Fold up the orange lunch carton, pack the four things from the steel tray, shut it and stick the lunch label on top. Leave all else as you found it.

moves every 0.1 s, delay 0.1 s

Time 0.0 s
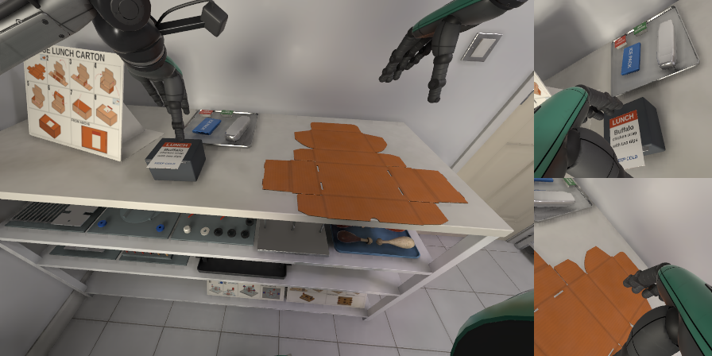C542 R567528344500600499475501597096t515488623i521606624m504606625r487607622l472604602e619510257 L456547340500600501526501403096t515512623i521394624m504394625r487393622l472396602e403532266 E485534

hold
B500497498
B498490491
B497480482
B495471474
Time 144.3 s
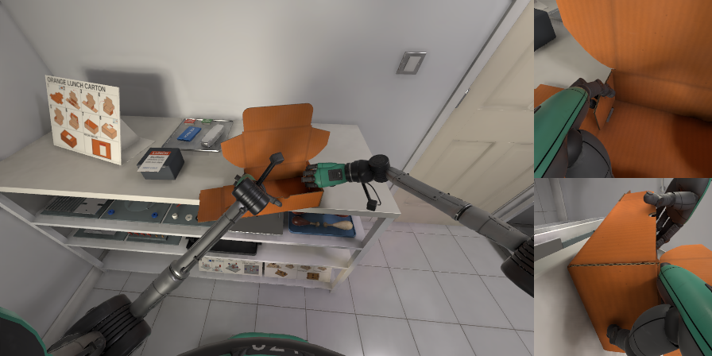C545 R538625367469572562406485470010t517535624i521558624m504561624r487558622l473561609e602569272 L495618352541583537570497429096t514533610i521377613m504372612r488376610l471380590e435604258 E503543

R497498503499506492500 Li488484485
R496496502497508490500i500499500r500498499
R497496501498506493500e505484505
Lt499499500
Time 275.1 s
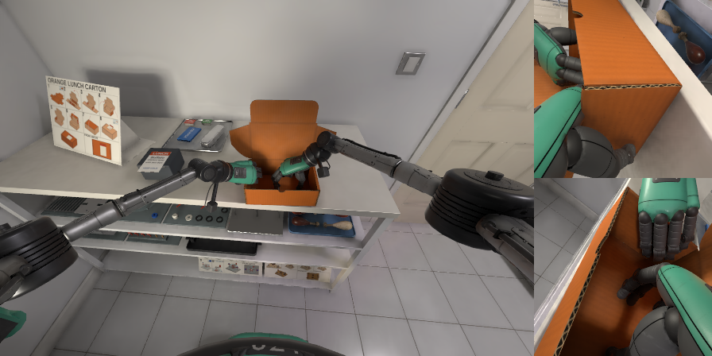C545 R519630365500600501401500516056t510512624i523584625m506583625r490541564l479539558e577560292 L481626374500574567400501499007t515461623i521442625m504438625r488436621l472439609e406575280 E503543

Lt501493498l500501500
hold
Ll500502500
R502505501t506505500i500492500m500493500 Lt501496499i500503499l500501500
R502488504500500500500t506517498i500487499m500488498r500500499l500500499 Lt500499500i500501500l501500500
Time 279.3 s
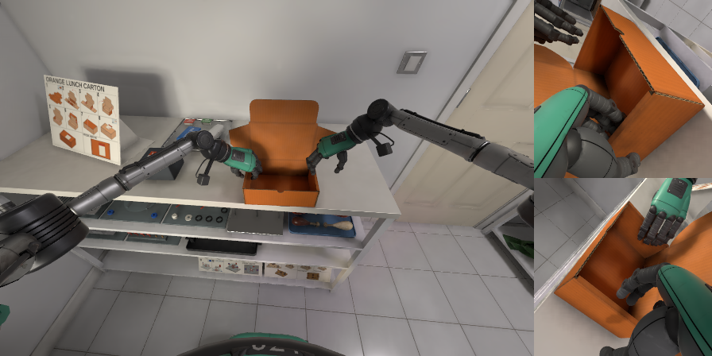C545 R547607362504600507400504505060t515510624i524584625m506584625r491541566l478539559e598548283 L481618369502591540400500505019t515471624i521438626m504436626r487436622l473433610e410569285 E503543

R503506500 Lt500496500i500507500m500506500r500506500l500506499
R500507500 L500500500t500496500i500507500m500506500r500506500l500505500
R500507500 Lt500496500i499502499m500506499r500506500l500504500
Lt499496500m500506500r500506500l500504500
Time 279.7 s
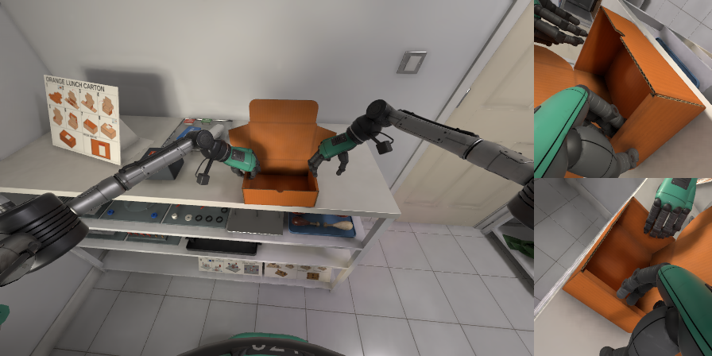C545 R548609362505600505400505505059t515510624i524584625m506584625r491541566l478539559e597548284 L481618370502591540400500505008t516467625i521444626m504443626r487443622l473439609e410569286 E503543

Lt499501500m500506500r500506500l500505500
Lt500492498i500507499m500502499r501502499l500508500
Lt502484494i500511497m500503497r501504498l500507500
Lt503477491i499513495m501504496r501504498
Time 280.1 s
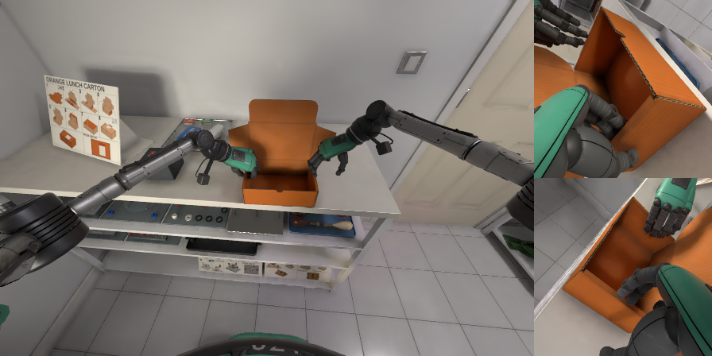C545 R548609362505600505400505505059t515510624i524584625m506584625r491541566l478539559e597548284 L481618370502591540400500505006t515466624i521446626m504445626r487445622l472447609e410569286 E503543

R499502500 Li499511495r500503499
R498502500 Lt502478492i499512495m500506497
R499504500499500499500i499501501 Lt502479492r501504498
R500507500497501500500
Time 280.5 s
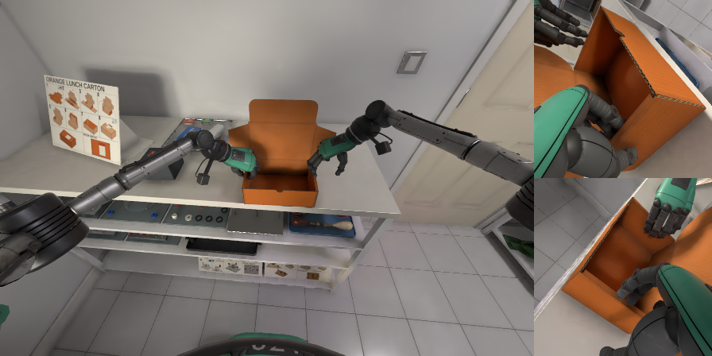C545 R547609362505600505400505505059t515510624i524583625m506584625r491541566l478539559e596548285 L481618370502591540400500505005t515465624i521446625m504445625r487445622l472448609e410569286 E503543

R500509500497501500500
R500512500497500499500i500503500
R501515501496500498500
R501517501496500498500
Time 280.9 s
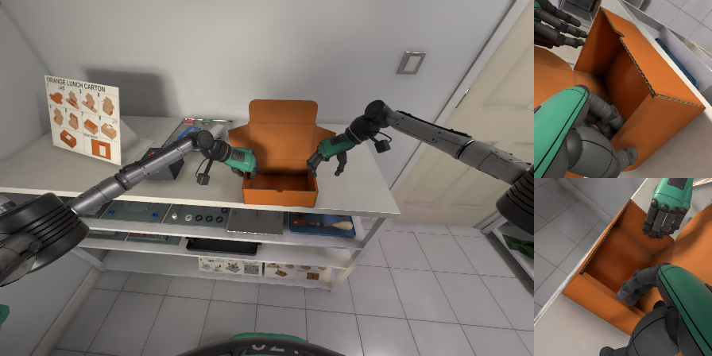C545 R547609363503600500400503505058t515510624i523582625m506584625r491541566l478539559e593549287 L481618370502591540400500505005t515465624i521446625m503445625r488446622l472448609e410569286 E503543

Ri500505501
Ri500506501
R502515499i500507501
Ri500508501
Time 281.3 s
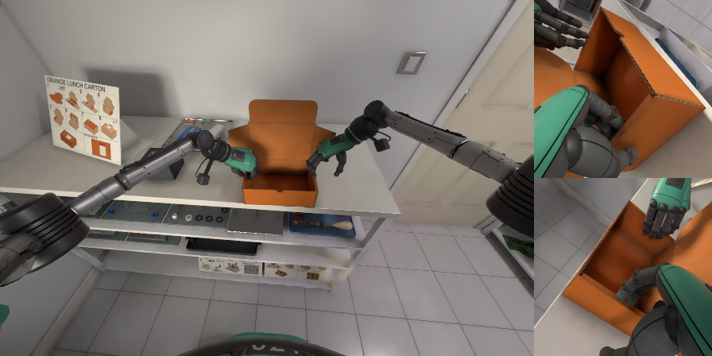C545 R547610363501600499400502505058t515510624i523581625m506584625r491541566l478539559e593550287 L481618370502591540400500505005t515465624i521446625m503445625r488446622l472448609e410569286 E503543

Rm500501501
Ri501509500
Lt503479492i499513495m501505498r500503499l501501500 E500502
Ri501510500 E498518
E494545
Ri501511500m499501502 E489572
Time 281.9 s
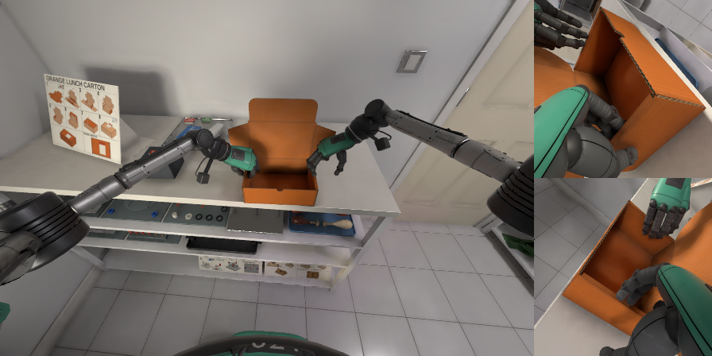C546 R547609363501600499400501505058t515510624i523582625m507584625r491541566l478539559e593549288 L481617370502591540400500505005t515465624i521446625m504445625r487445622l473448609e410569286 E503544

E487584
E489572
Ri500499500
Ri499494500
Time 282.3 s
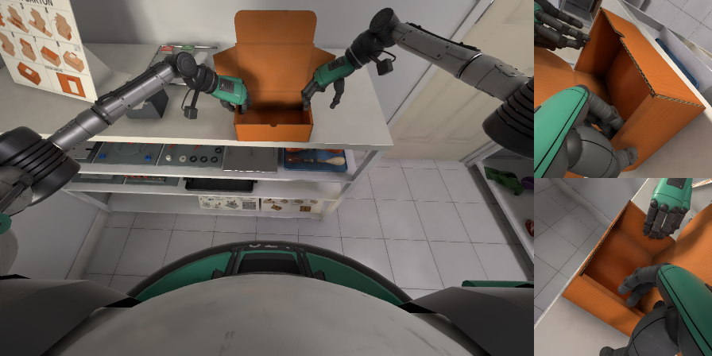C565 R540603370502600499400502500062t515510624i524592625m506582623r491541566l478539559e590542297 L474610374500591541400500500005t515465624i520446626m504445625r487445622l473449610e407562287 E500563

Ri499493500m500504504
Rm500505504
Ri500498500m500506504
hold
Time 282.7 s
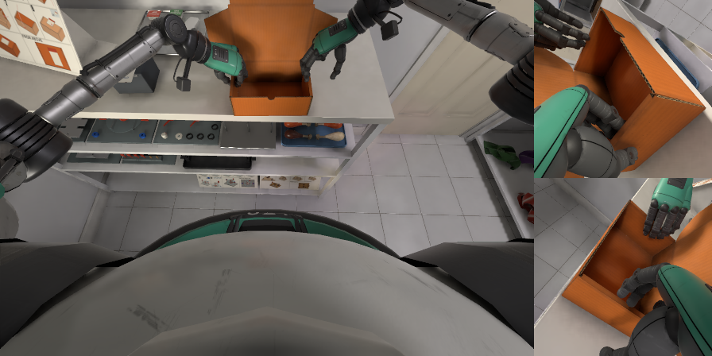C567 R539602371502600500400502499059t515509624i523585625m506582624r491541566l478539559e590542298 L473609374500591541400500500005t515465624i520446626m504445625r487445622l473449610e407561287 E500566

Rm500507505 Lr501504498l500501499
R503508500m500508505
R503494500
R505479497498500496500m500508503
R507464491498501496500m500502500e515479494
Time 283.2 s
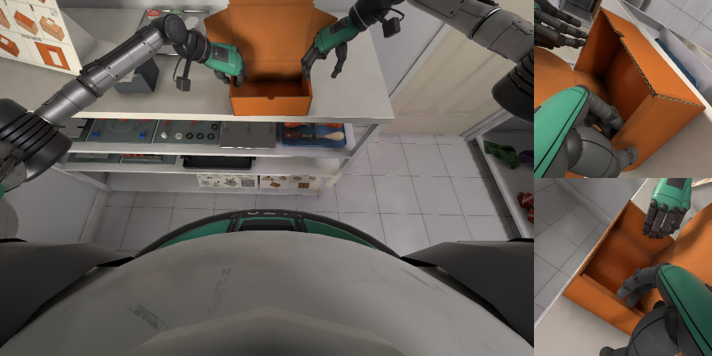C568 R540600370503600499400503499061t515509624i524585625m506586628r491541566l478539559e590541297 L473609374500591540400500499005t515465624i520446626m504445625r488446622l472449609e407561286 E500566

R513463480497503496500m500496498 Lr500502499
R519478467495505495500m500495497
R524492460493506493500
R526500458492506493500
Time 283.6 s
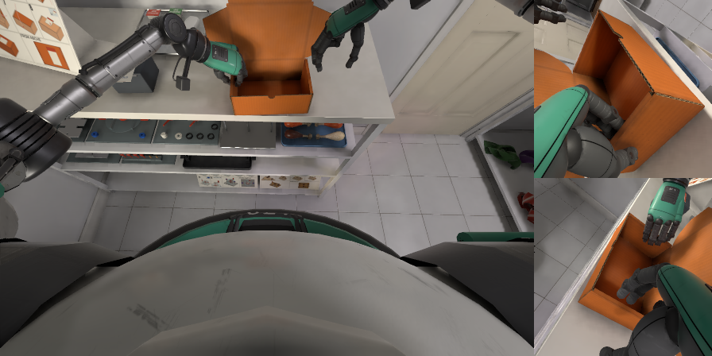C568 R547588359510599493401511504060t515509624i524585625m506585626r491541566l478539559e603533289 L473609374500592540400500499005t516465624i520446626m504446625r487446622l472449609e407561286 E500566

R526502459491507493500
R525502458491507493500e525492473
R525502458492507492500
R525502457492506492500
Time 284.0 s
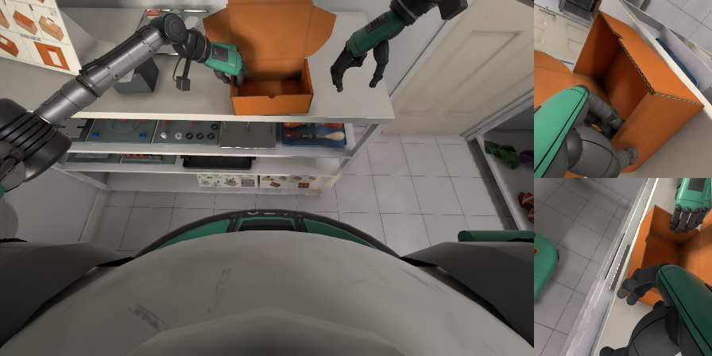C568 R556588343519597482403521511060t515509624i524585625m506585625r491541566l478539559e612531280 L473609374500592540400500499004t516465624i520446626m504446625r487446622l473449609e406561286 E500566

R525502458492506493500
R525502460492507493500
R522503463492506494500
R518502470494505495500
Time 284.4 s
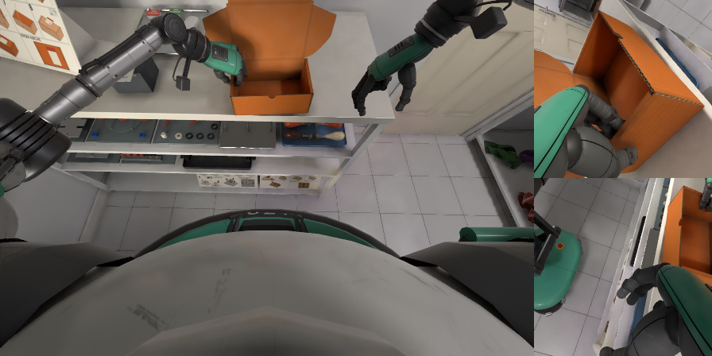C568 R568589323527591469408534518060t515509624i524585625m506585625r491541566l478539559e622530265 L473609374500592540400500499004t516465624i520446626m504446625r487446622l473449609e406561286 E500566

R512501480496503496500
R506500490497501498500
hold
hold
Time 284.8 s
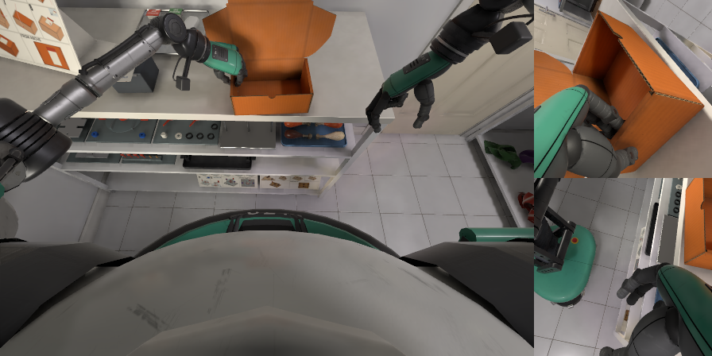C568 R573589316530588463410539520060t515509624i524585625m506585625r491541566l478539559e624530261 L473609374500592540400500499004t516465624i520446626m504446625r487446622l473449609e406561286 E500566

hold
E505495
E526474
E556442
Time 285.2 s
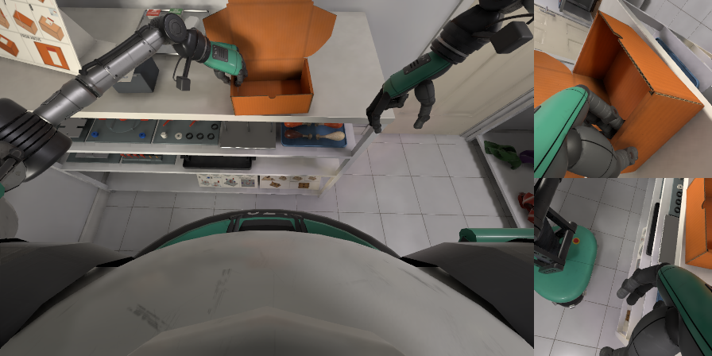C567 R573589315530588463410539520060t515509624i524585625m506585625r491541566l478539559e624530260 L474609374500592540400500500004t516465624i520446626m504446625r487446622l473449609e407561286 E500566

Li499514494m500504498 E586411
E601395
E596400
E572425
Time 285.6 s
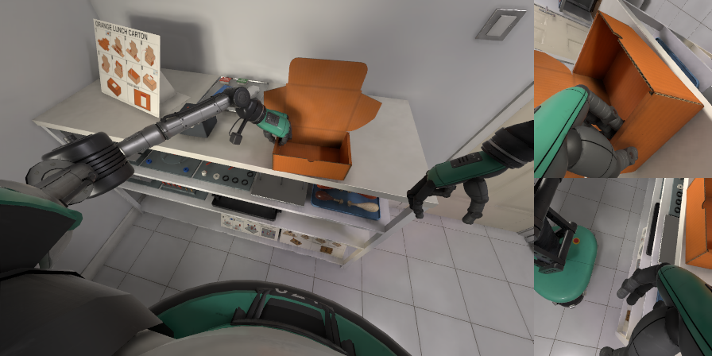C546 R598597280515588455422539550060t515509624i524585625m506585625r491541566l478539559e626537211 L524617369514592538406500534004t515465624i519446626m504446625r487446622l472449609e431569310 E520545

hold
hold
hold
hold
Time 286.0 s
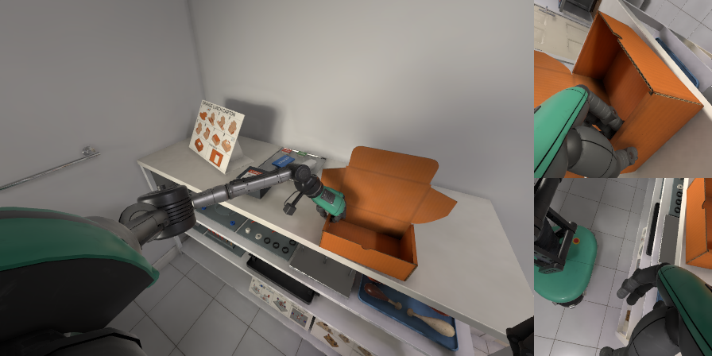C535 R606601259506588453433539563060t515509624i524585625m506585625r491541566l478539559e621542186 L550622360521592535414500551004t515465624i519446625m504446625r487446622l472449609e448573320 E531534

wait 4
L499500500 B500501499
B500501498
L498500501500499500500 B500502497
B500502496
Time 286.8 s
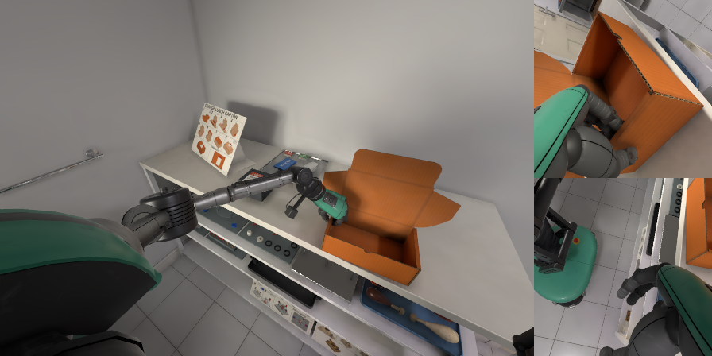C535 R606602258506588452433539564060t515509624i524585625m506585625r491541566l478539559e620542185 L551622360521592534414500551004t515465624i519446626m504446625r487446621l472449609e448573320 E532533

L498500500500499500500 B500503495
L497500500500499500500 B500503495
L497500500501498500500 B500504494
L497500501 B500505493
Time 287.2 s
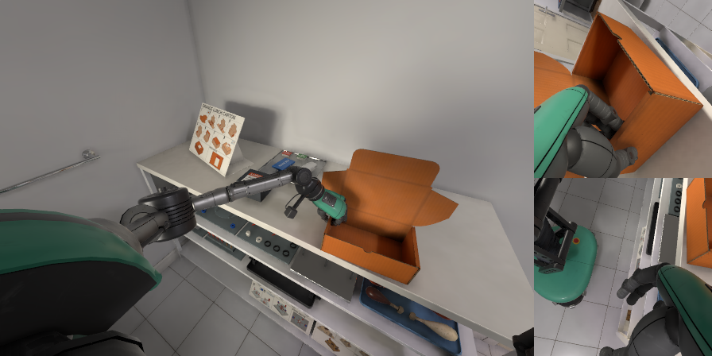C535 R606602258506588453433539564060t515509624i524585625m506585625r491541566l478539559e620542185 L550622360520592535414500550004t515465624i519446626m504446625r487446621l473449609e447573320 E532533

L497500501500498500500t503480493i501515494r500501500 B500506491
L496500501 B500506490
L495500501500498500500 B500506490
L495501500500498500500 B500507489
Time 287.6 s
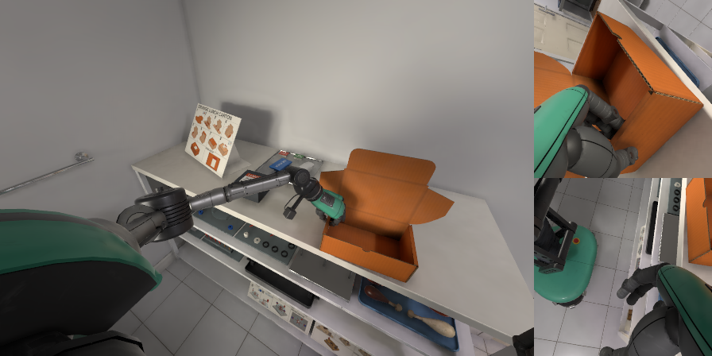C535 R606602258506588453433539564060t515509624i524585625m506585625r491541566l478539559e620542185 L548622361519591536412500548004t516465624i522446626m504446625r487446622l473449609e445573320 E532533

R500500500 L495501500500497500500 B499507488
L494501500500497500500 B499508487
L494501499500498500500 B500509486
L494501500500498500500 B500509485
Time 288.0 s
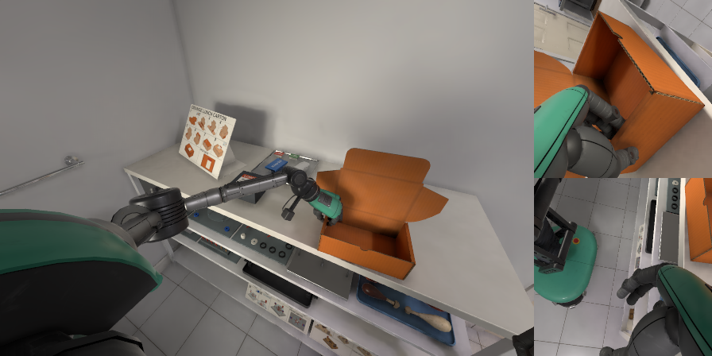C535 R606602258506588453433539564060t515509624i524585625m506585625r491541566l478539559e620542185 L546622361518591537410500544005t516465624i522446626m504446625r487446622l473449609e443573319 E532533

L494501501500497500500 B500509485
L494501500500497500500 B500510484
L493501500500496500500 B500511483
L493501501500496500500 B499511482
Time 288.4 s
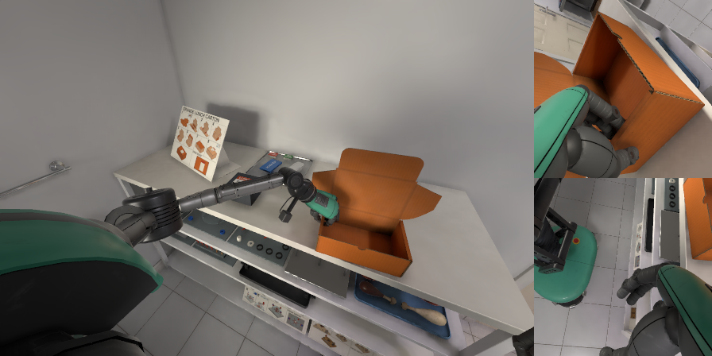C535 R606602259506588453433539564060t515509624i524585625m506585625r491541566l478539559e620542186 L544622361517591537409500541004t517466624i522446626m504446625r487446622l473449609e440573319 E532533

L493501500500497500500t501479493m501503499 B500511482
L492501500500497501500 B500512481
L492501500500496501500 B500512480
L492501500500496500500 B499512480
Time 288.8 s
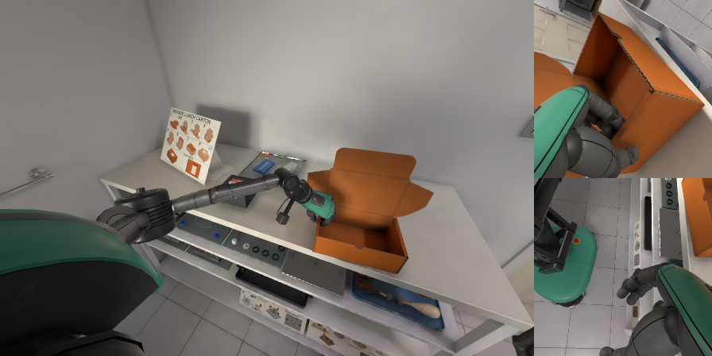C535 R606602259506588453433539564060t515509624i524585625m506585625r491541566l478539559e620542185 L540622361514591538406500535004t517465625i523446626m504446625r487446622l473449609e436572319 E532533

L492501499500496500500 B500513480
L492501499500496500500 B500514479
L491502499500496500500 B500514478
L491501500500496500500 B500514477
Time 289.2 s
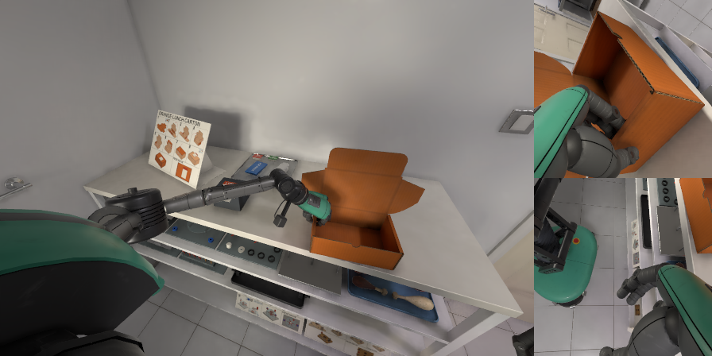C535 R606602259506588453433539564060t515509624i524585625m506585625r491541566l478539559e621542186 L537622360512591539404500530005t516465625i523446626m504446625r487446622l473449609e433572318 E532533

L491501499499495500500 B500514477
L491502499500495500500e491495499 B499514477
L491502499500496501500 B499514476
L490501498500496501500 B500515475
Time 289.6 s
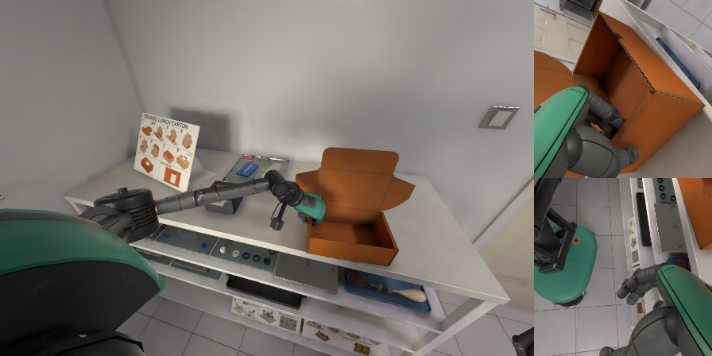C535 R606602258506588453433539564060t515509624i524585625m506585625r491541566l478539559e619542185 L532622360509591540402500522004t516465625i523446626m504446625r487446622l473449609e428570318 E532533

L490502498500495500500i497516493 B500515476
L491502498500495500500 B500515476
L490501498499495500500 B500516475
L490501498499495500500 B500516474
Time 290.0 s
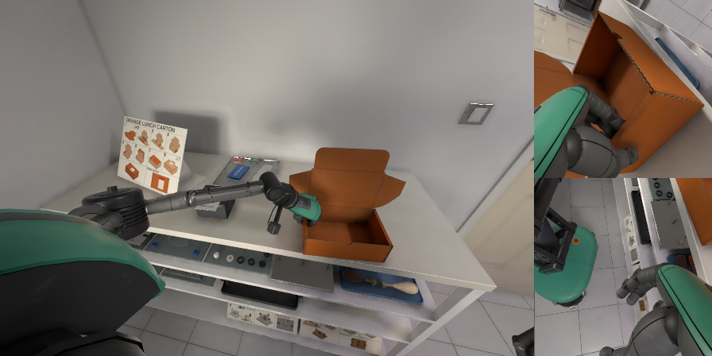C535 R606602259506588453433539564060t515509624i524585625m506585625r491541566l478539559e619542185 L528622359506591540401500515004t515465625i520446626m504446625r487446622l473449609e424569317 E532533

L490501498500495500500 B500516475
L490501498500495500500 B500516475
L491501498500495501500 B500516474
L490501498500495501500 B500515474
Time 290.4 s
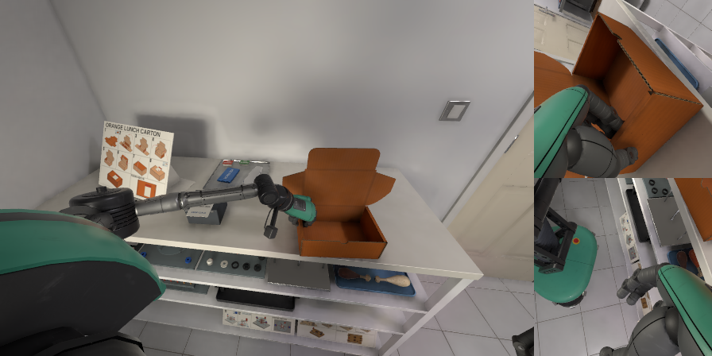C535 R606602259506588453433539564060t515509624i524585625m506585625r491541566l478539559e621542186 L525622358504591540400501509004t515465625i519446626m504446625r487446622l473449609e421569314 E532533

L490501497500495500500 B499516474
L491501496500495500500 B499516474
L491501496500495500500 B500516475
L491501496500495500500 B500516475
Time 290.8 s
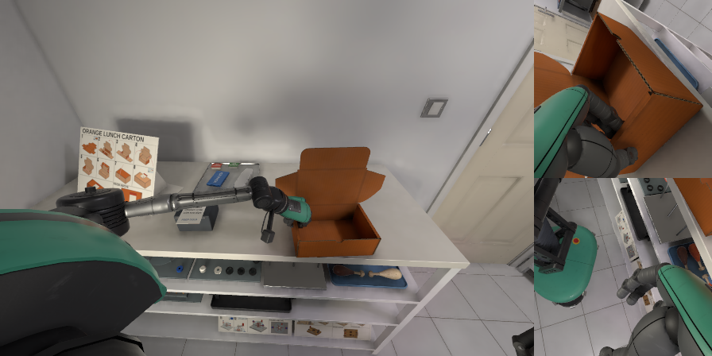C535 R606602259506588453433539564060t515509624i524585625m506585625r491541566l478539559e620542185 L520622356500591541400500500004t515465625i519446626m504446625r487446622l473449609e417567313 E532533

L491501496500494500500 B500516474
L490501496500494501500 B500515474
L491501496500495501500 B500515475
L492501496500495500500 B499516475
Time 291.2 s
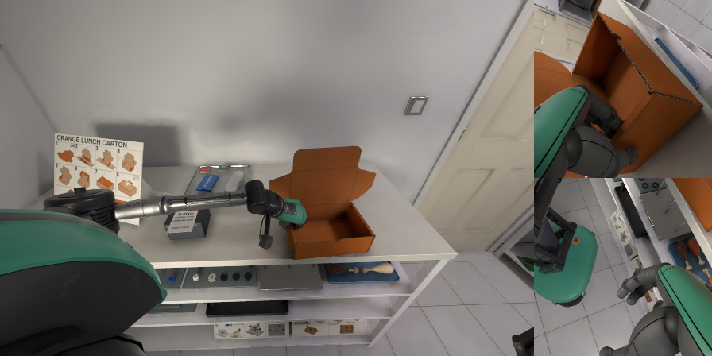C535 R606602258506588453433539564060t515509624i524585625m506585625r491541566l478539559e620542185 L516622354497591541400500492004t515465625i519446626m504446625r487446622l473449609e413566311 E532533

L492501495500495500500 B500516475
L491501495500495500500 B500515476
L492501495499495500500 B500515476
L492501495499495500500 B499515476
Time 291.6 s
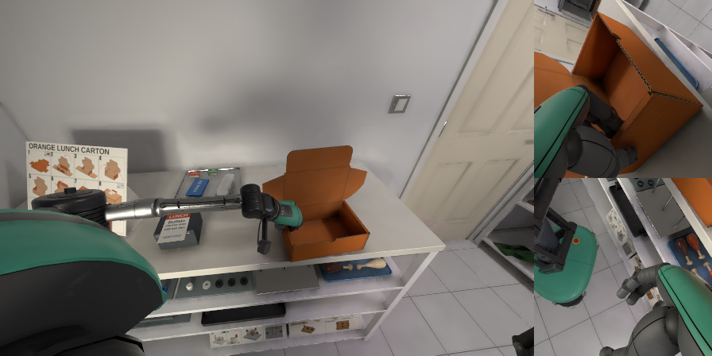C535 R606602258506588453433539564060t515509624i524585625m506585625r491541566l478539559e620542185 L512622352494591540401500485004t515465625i519446626m504446625r487446622l473449609e411565310 E532533

L492501495500496500500 B500514477
L492501495500496500500 B500514478
L493501495500496501500 B500514478
L493501495500495501500 B499514478
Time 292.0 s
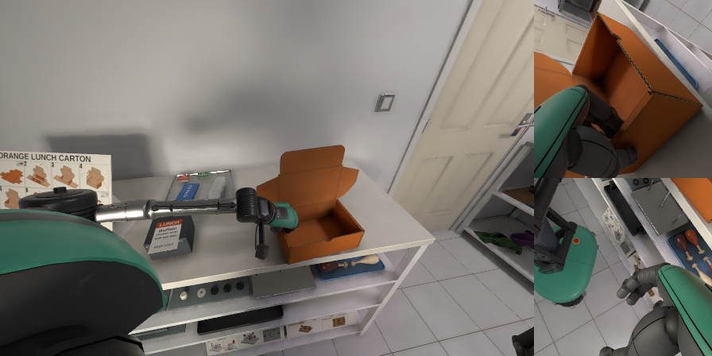C535 R606602259506588453433539564060t515509624i524585625m506585625r491541566l478539559e620542185 L509622350492591540402500479004t515465625i519446626m504446625r487446622l473449609e408564308 E532533

L493501495500495500500 B500513478
L493501495500496500500 B500513479
L494501495500496500500 B500512480
L494501495500496500500 B499512480
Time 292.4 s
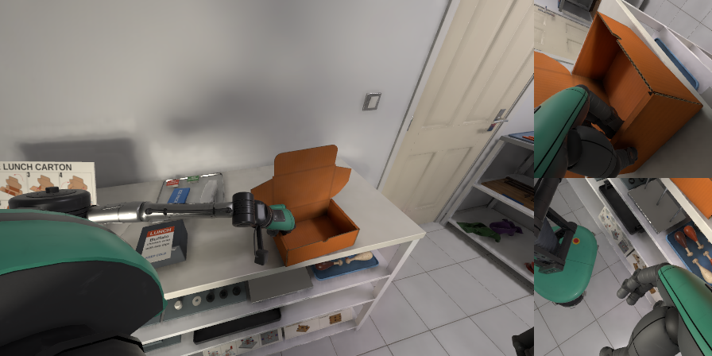C535 R606602259506588453433539564060t515509624i524585625m506585625r491541566l478539559e620542185 L506622348489591539404500472004t515465625i519446626m504446625r487446622l473449609e406563307 E532533

L494501495500496501500 B500512481
L495501495499497501500 B500512482
L495501495499497500500 B500511482
L495501496500497500500 B500510483
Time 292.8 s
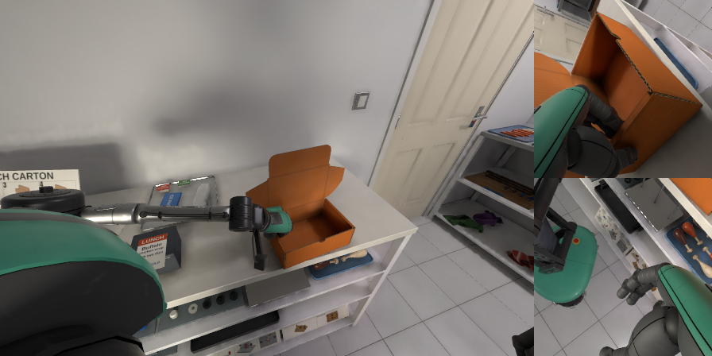C535 R606602259506588453433539564060t515509624i524585625m506585625r491541566l478539559e621542186 L504622346487591539405500468004t515465625i519446626m504446625r487446622l473449609e405562305 E532533

L496501496500497500500t503479492m500502499 B500510484
L496501496500497500500 B499510485
L496501496500497500500 B499509485
L496501496500497500500 B500508486
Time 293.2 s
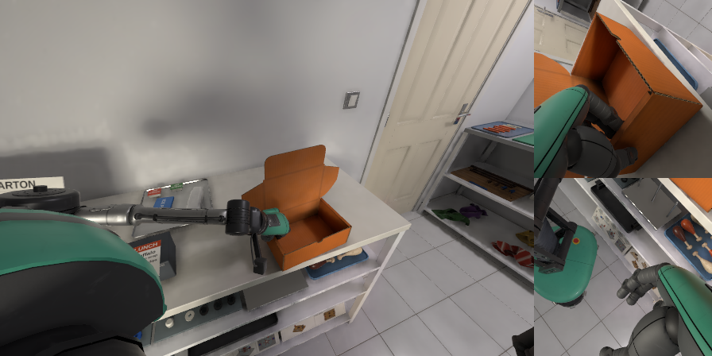C535 R606602258506588453433539564060t515509624i524585625m506585625r491541566l478539559e620542185 L501622344485591538407500463004t515465624i519446626m504445626r487446622l473449609e403561305 E532533

L497501496500497500500 B500508487
L498501496500497500500 B500508488
L497501496 B500507489
L497501497500498501500 B500506489
